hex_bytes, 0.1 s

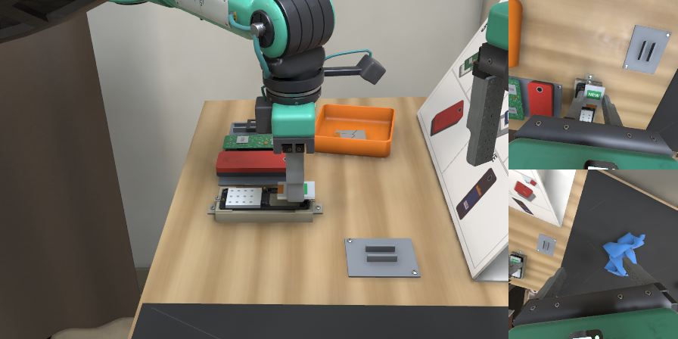R 198 238 370, 0 100 0, 47 0 -88, 110. L 33 402 647, 1 100 2, -7 2 -100, 35. Camera 452, -2 51 86, 100 5 0

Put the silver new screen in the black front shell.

8008008008008008000007CE7CE826800800800FEB
